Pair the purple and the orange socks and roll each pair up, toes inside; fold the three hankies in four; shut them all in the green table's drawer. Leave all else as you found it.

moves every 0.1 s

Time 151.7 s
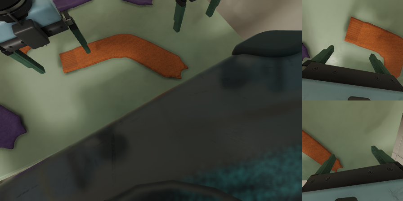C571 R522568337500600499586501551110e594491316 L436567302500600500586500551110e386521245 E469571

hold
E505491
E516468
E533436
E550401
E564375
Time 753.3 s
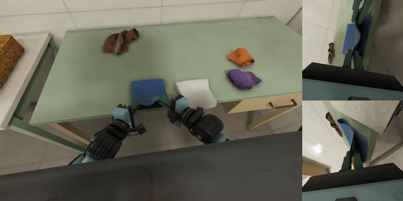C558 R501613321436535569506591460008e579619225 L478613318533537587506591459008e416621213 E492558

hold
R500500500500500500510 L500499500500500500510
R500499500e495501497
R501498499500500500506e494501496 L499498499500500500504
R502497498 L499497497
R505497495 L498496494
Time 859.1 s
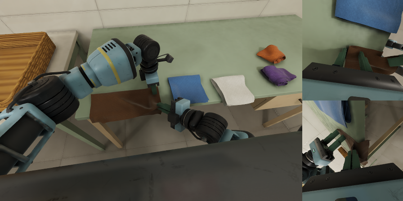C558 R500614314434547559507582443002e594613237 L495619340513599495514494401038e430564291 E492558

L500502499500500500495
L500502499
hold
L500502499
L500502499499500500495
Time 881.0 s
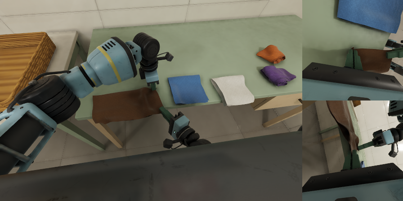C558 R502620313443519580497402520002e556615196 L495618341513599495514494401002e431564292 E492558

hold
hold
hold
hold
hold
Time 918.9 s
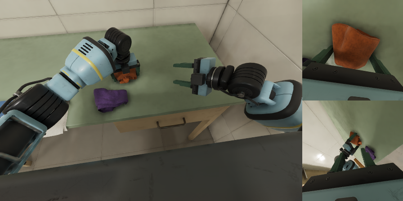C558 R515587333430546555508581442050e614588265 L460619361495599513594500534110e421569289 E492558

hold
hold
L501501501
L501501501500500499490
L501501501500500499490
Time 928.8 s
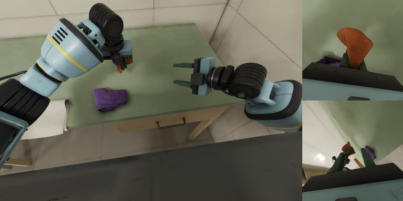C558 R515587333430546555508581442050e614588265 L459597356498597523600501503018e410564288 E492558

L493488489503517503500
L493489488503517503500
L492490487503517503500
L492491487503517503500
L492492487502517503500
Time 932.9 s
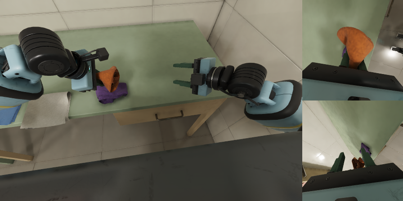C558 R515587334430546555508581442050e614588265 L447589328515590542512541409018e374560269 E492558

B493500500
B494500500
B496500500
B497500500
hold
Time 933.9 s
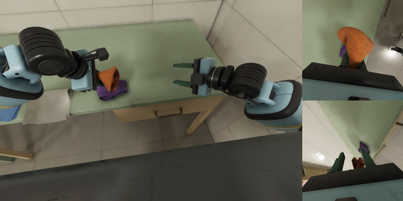C558 R515587333430546554508581442050e614588265 L447590328515590542512541409018e374560269 E492558

B492500500
B491500500
B491500500
B490500500
B490500500
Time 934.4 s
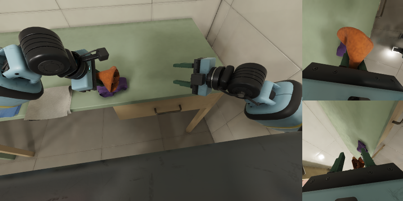C558 R515587333430546555508581442050e614588265 L447590328515590542512541409018e374560269 E492558

B490500500
B490500500
B490500500
B490500500
B491500500
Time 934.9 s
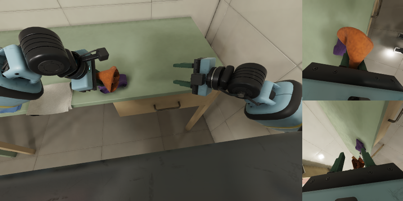C558 R515587334430546555508581442050e614588265 L447589328515590542512541409018e374560269 E492558

B492500500
B493500500
B495500500
B496500500
hold
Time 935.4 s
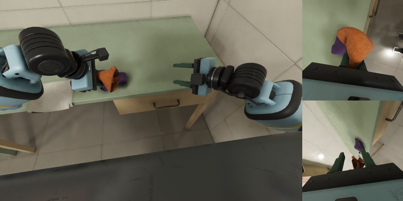C558 R515587333430546555508581442050e614588265 L447590328515590542512541409018e374560269 E492558

B499500500
B499500500
B498500500
B497500500
B495500500
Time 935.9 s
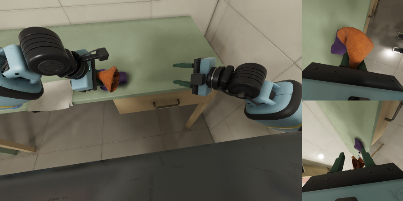C558 R515587333430546555508581442050e614588265 L447590328515590542512541409018e374560268 E492558

B493500500
B492500500
B492500500
B491500500
B490500500
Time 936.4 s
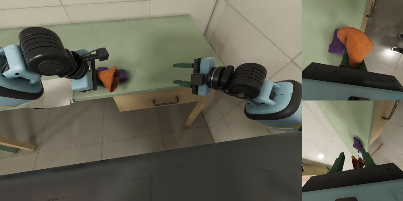C558 R515587333430546554508581442050e614588265 L447590328515590542512541409018e374560269 E492558

B490500500
B490500500
B490500500
B490500500
B490500500
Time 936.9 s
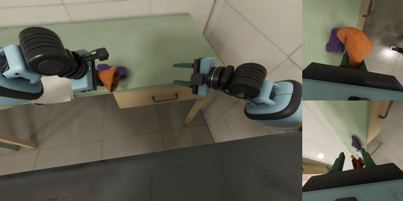C558 R515587333430546555508581442050e614588265 L447590328515590542512541409018e374560269 E492558

B491500500
B492500500
B493500500
B494500500
B496500500
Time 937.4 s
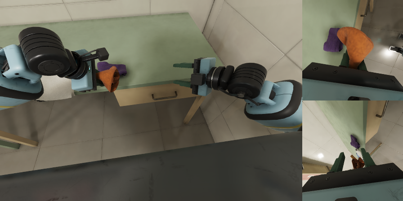C558 R515587334430546555508581442050e614588265 L447589328515589542512541409018e374560269 E492558

B497500500
hold
hold
B498500500
B497500500
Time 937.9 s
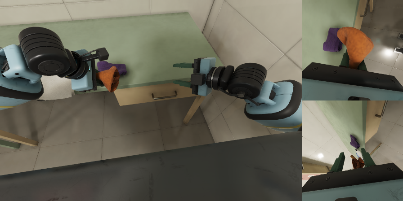C558 R515587333430546554508581442050e614588265 L447590328515590542512540409018e374560268 E492558

B495500500
B494500500
B492500500
B491500500
B491500500
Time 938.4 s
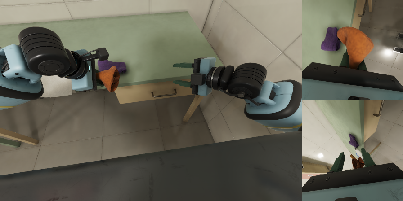C558 R515587333430546554508581442050e614588265 L447590328515590542512541409018e374560268 E492558

B490500500
B490500500
B490500500
B490500500
B490500500
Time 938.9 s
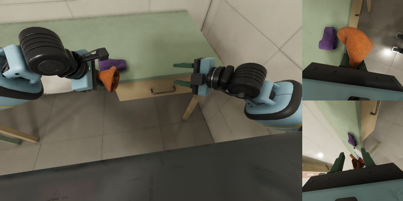C558 R515587333430546555508581442050e614588265 L447590328515590542512541409018e374560269 E492558

B490500500
B491500500
B493500500
B494500500
B495500500
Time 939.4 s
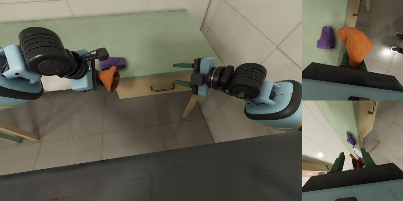C558 R515587333430546555508581442050e614588265 L447589328515590542512541409018e374560268 E492558

hold
B498500500
hold
B498500500
B497500500
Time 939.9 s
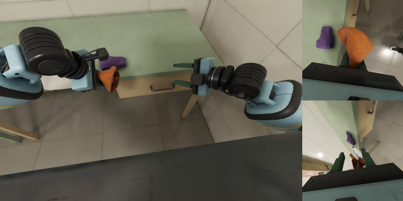C558 R515587333430546554508581442050e614588265 L447590328515590542512541409018e374560268 E492558

B495500500
B493500500
B492500500
B491500500
B490500500
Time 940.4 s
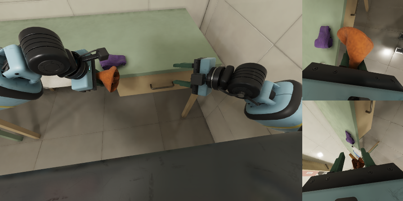C558 R515587333430546555508581442050e614588265 L447589328515590542512541409018e374560268 E492558

B490500500
B490500500
B490500500
B491500500
B492500500
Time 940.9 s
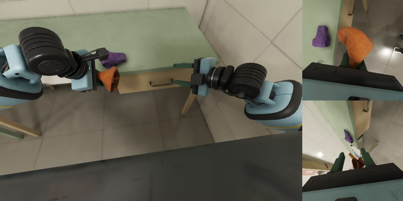C558 R515587334430546555508581442050e614588265 L447589328515589542512541409018e374560269 E492558

B494500500
B495500500
hold
hold
hold
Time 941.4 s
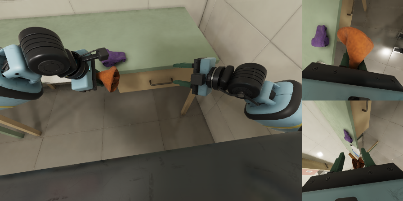C558 R515587334430546555508581442050e614588265 L447589328515589542512541409018e374560268 E492558

R501515505502502499500
R502530509504503499500
R502537511505504499500
R502536512505505498500
R500535513505505498500
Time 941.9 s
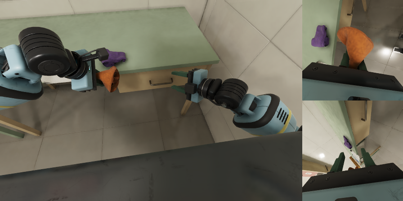C558 R516603338435544562507585448050e611595259 L446589328515590542512541409018e374560268 E492558

R500535514505504498500
R501534515505504498500
R501533516505504498500
R500532516505505499500
R500531517505505499500e474522488
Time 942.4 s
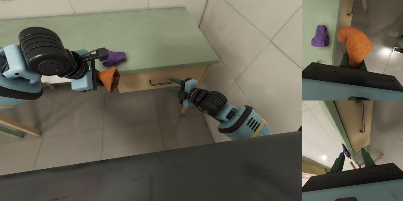C558 R516621346441539571506589455050e603604254 L446589328515590542512541409017e374560268 E492558

R500531519505505499500e468524487
R500531521505505499500e465522489
R499530522504505499500e464520492
R499529522504505498500e464516496
R499529524505505498500e464513500
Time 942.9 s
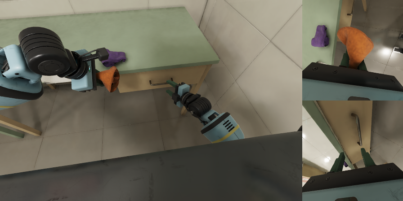C558 R515636356447535577505592462050e585615249 L447590328515590542512541409017e374560268 E492558

R498527523505505499500e468509504
R498517514e480505504
R500505505
hold
hold
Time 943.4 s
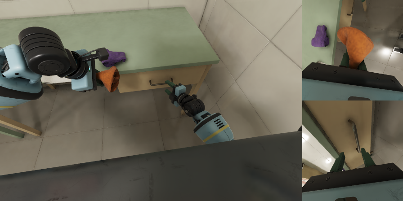C558 R515643363451532581504594466050e576617251 L447589328515590542512541409017e374560268 E492558

hold
R499501502501500500500
R499502504
R498502505
R499503505
R498503505501500500500e494501503
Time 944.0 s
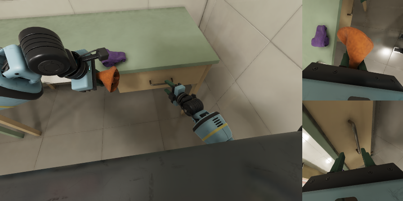C558 R514644364451531581504594467050e576617252 L447589328515590542512541409017e374560268 E492558

R499503505
R499503504501500500497
R499502505
R498503505
R498503505
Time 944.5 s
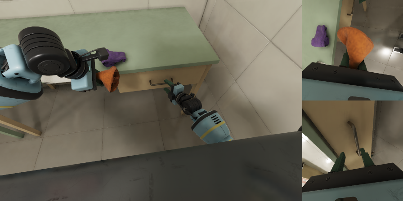C558 R514646367451530582504595468047e574616255 L447589328515590542512541409018e374560268 E492558

R498503504501500500500
R499503504
R498503505e493500502
R498503505e493500503
R498503504501500500500e496499504
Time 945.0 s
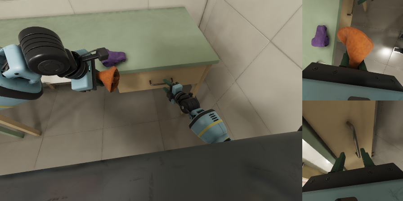C558 R512647369450529582504595469047e572616257 L447589328515589542512541409018e374560268 E492558

R499503504e499498506
R498503505e499498506
R498503505e500498507
R498503504501500500500
R499503504
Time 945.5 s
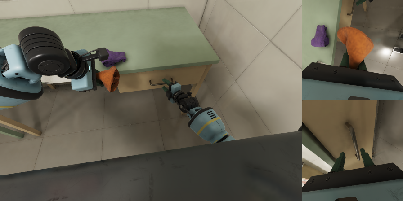C558 R512649372451528582504595471047e572615260 L447589328515590542512541409018e374560268 E492558

R498503504501500500497
R498503505
R498503505
R498503505
R498502505
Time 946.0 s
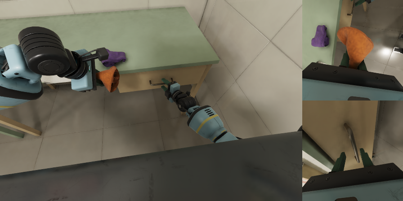C558 R511651374451527583504596472044e571613264 L447589328515590542512541409018e374560268 E492558

R498504504501500500500
R498503504
R499503505
R499502504
hold
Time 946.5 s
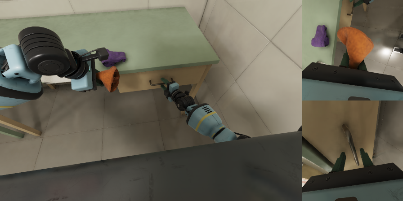C558 R510652377451526583504596473044e571612268 L447589328515590542512541409018e374560268 E492558

hold
hold
R499501500500500500486
R498503502500500501500
R498504503
R499504504
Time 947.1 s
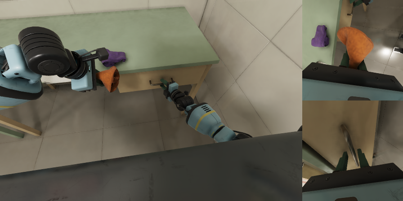C558 R509653377451526583503596473030e570611270 L447589328515590542512541409018e374560268 E492558

R500504503
R500501501
R500501500500500500500
R500500500
R500500500500500500490
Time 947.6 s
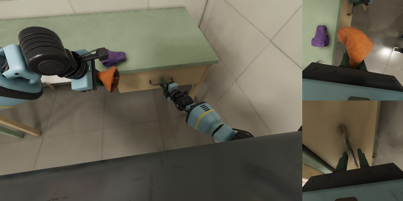C558 R509654378451525583504596473030e570610271 L447589328515590542512541409018e374560268 E492558

hold
hold
hold
R500500500500500500490
hold
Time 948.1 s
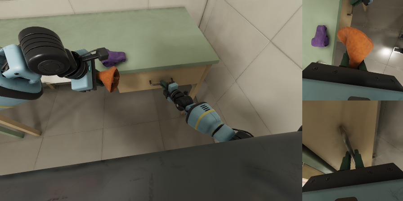C558 R509654378451525583504596473011e570610271 L447589328515590542512541409018e374560268 E492558

R500500500500500500489
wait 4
R500500500500500501500
hold
hold
R500500499
R501500497
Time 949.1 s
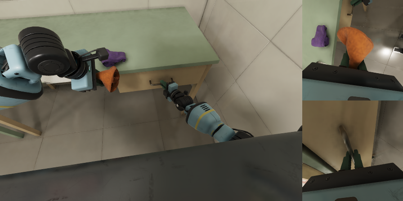C558 R509654378451526583505596473011e570610271 L447589328515590542512541409018e374560268 E492558

R501500495
R501500492
R502500488
R502500485
R503500484
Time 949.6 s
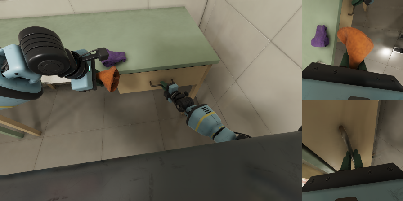C558 R510654375451526583505596473011e571612267 L447589328515590542512541409018e374560268 E492558

R503500483
R503500482
R503500481
R504500480500501501500
R504500478
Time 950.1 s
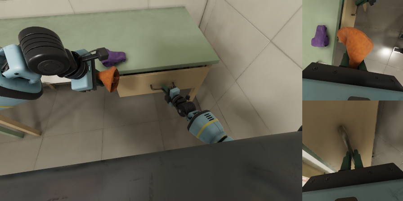C558 R511654368450526583505596473011e572615259 L447589328515590542512541409018e374560268 E492558

R504500477
R504501476
R504501475
R505501473
R505501472500500501500
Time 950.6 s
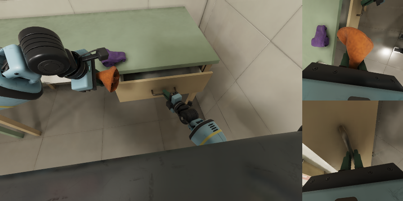C558 R512654359450526583505596473011e573618247 L447589328515590542512541409018e374560268 E492558

R505501470
R505501469
R505501468
R505502466
R505502465
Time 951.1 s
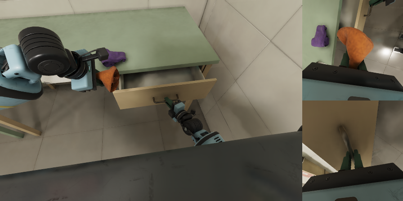C558 R514654344450526583505596473011e575620234 L447590328515590542512540409018e374560268 E492558

R506502464
R506502462
R505502464
R504502475
hold
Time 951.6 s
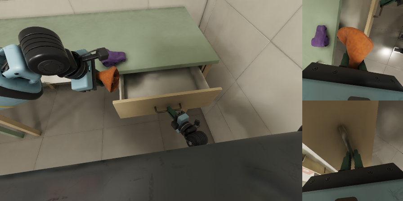C558 R516654330450525583505596474011e578619220 L447589328515590542512541409018e374560268 E492558

hold
hold
R501503494
R501503491
R501503489
R502503487
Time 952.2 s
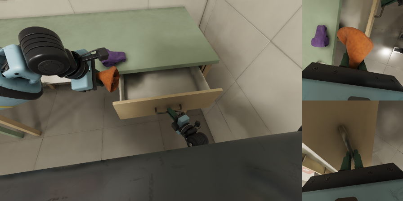C558 R516654329450525583505596474011e579618219 L447589328515590542512541409018e374560268 E492558

R502503487
R502503488
R502503488
R502503488
R502503487
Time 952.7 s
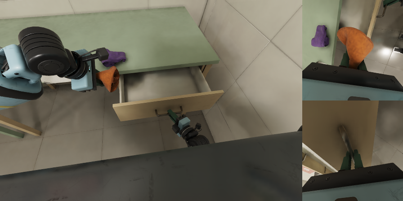C558 R517654326450525583505596474011e579618216 L447589328515590542512541409018e374560268 E492558

R502503487
R501503487
R501503488
R501503488
R501503487
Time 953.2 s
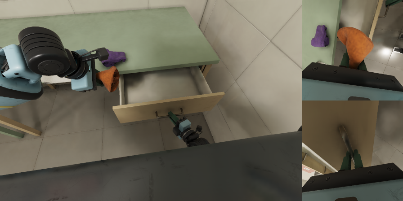C558 R517654323450525583505596474011e580617213 L447589328515590542512541409018e374560268 E492558

R501503487
R501503487
R501503487
R501503487
R501503487
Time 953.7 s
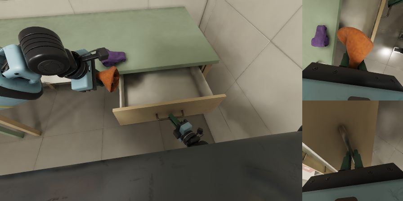C558 R517653319450525583505596474011e580616210 L447589328515590542512541409018e374560268 E492558

R501503487
R501503487
R501503488
R501503488
R501503487
